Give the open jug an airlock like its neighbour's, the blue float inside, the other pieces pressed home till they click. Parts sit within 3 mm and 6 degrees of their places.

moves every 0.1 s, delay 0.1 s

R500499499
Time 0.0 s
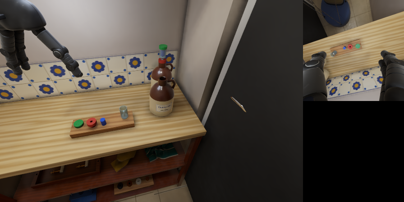C542 R422549342500600500401500513152t500408677i515590678m485590678e531451320 E508542

E507490
E525465
E545437
E556422
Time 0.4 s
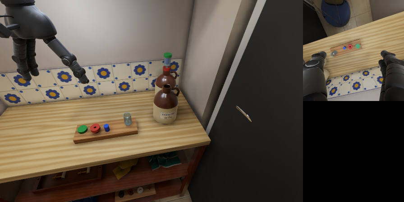C537 R429551345500600500402500519152t500408677i515590678m485590678e536452317 E511538

E550430
E532455
hold
hold
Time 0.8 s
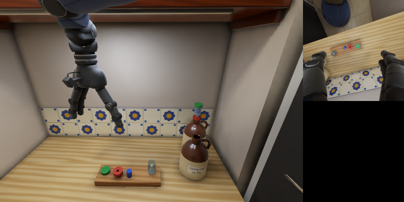C522 R453557354500600500407500538152t500408677i515590678m485590678e553458306 E522522

hold
hold
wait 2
R511492498t500506500i500494500m500494500e507487486
R525484497t500512500i500488500m500488500e518479477
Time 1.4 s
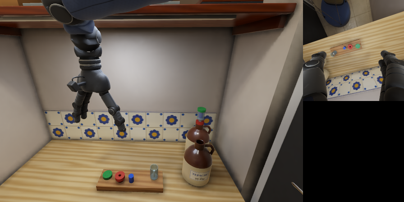C521 R455557355500600500408500539152t500408677i515590678m485590678e554459305 E523521

R538476495t500511500e530481478
R543472493t500510499i500490499m500490499e535485479
R536463491t500507499i500489499m500489499
R523456486t500506500i500489500m500489500e514478469
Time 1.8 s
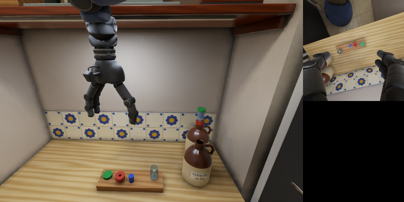C521 R469548353500600500408500539134t500421677i515577678m485577678e565450295 E523521

R505456484t500506500i500488500m500488500e496472461
R494460484500500499500t500507500i500487500m500487500e485474463
R489470488t500508500i500488500m500488500e484483475
R490479492t500508500i500488500m500488500e487491486
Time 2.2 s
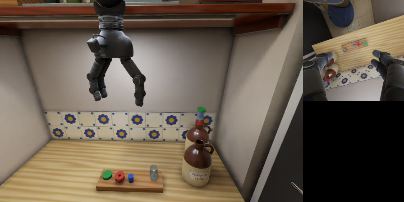C521 R474530347500600500408500539112t500429677i515563678m485563678e566440280 E523521

R494489496t500508500i500488500m500488500e493496494
Rt500509500i500488500m500488500e498500499
Rt500509500i500495500m500495500
Rt500510500i500495500m500495500
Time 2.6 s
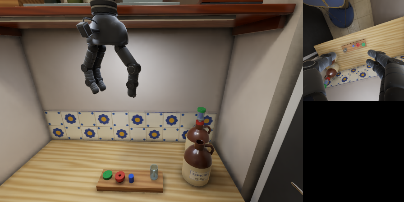C521 R472525345500600500408500539088t500439677i515549678m485549678e563437276 E523521

Rt500510500i500496500m500496500
Rt500511500
R498499499t500502500i500497500m500497500
R498499499t500502500i500499500m500499500
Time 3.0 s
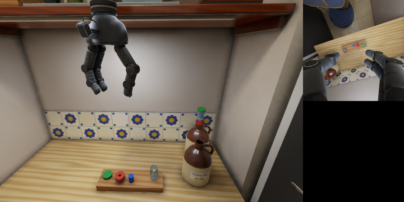C521 R472525345500600500408500539071t500451677i515544678m485544678e563437276 E523521

Rt500504500i500497500m500497500
Rt500515498i500490499m500490499
Rt500501500i500499500m500499500
Rt500499500i500502500m500502500
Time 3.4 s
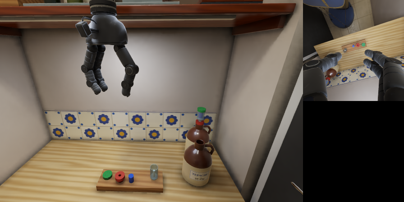C521 R472525345500600500408500539061t500457677i515540678m485540678e563437276 E523521

Rt500495501
R498502499e501504500
R498507499e501508500
R499511499i500501500m500501500e501512501
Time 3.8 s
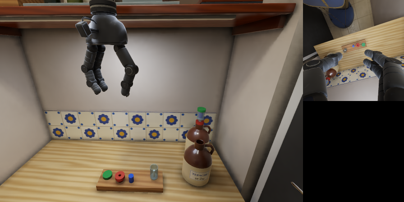C521 R471525345500600500408500539063t500456677i515541678m485541678e563437276 E523521

R499514499e501516501
R499517499e501520501
R499521499e501522502
R499524499e502522504
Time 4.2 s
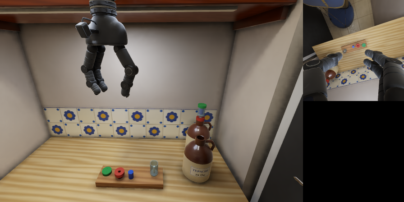C521 R472525345500600500408500539064t500456677i515542678m485542678e563437276 E523521

R499524499e502522504
R499521499e501521502
R498518499e501520501
R498516499e500519500
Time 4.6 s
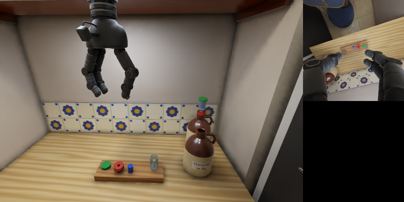C521 R472527345500600500408500539064t500456677i515542678m485542678e563438277 E523521

R499518499e500520501
R499520499e501521502
R499519500e501521501
R499517500e500520500
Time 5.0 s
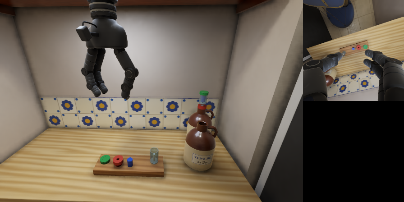C521 R471527345500600500408500539064t500456677i515542678m485542678e563438277 E523521

R499519499e501520501
R499518499e500520500
R499519499e500521500
R499519499e500521500
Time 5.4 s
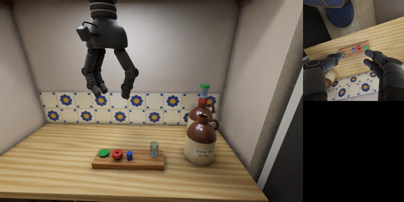C521 R472526345500600500408500539064t500456677i515542678m485542678e563438277 E523521

R499521499e501522502
R499520499e501521501
R499519499e500521500
R499519499e500521500
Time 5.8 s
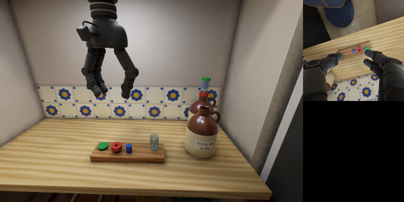C521 R472526345500600500408500539064t500456677i515542678m485542678e564438277 E523521

R498521499e501522502
R499520500e500521501
R499519500e500521501
R499519499e501521501
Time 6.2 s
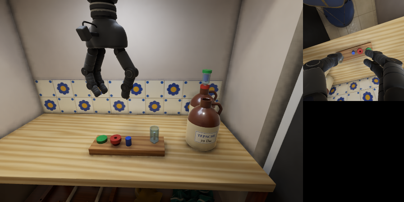C521 R472526345500600500408500539064t500456677i515542678m485542678e563438277 E523521

R499519499e501521501
R499518499e500520500
R499519499e500520500
R499520499e501521501
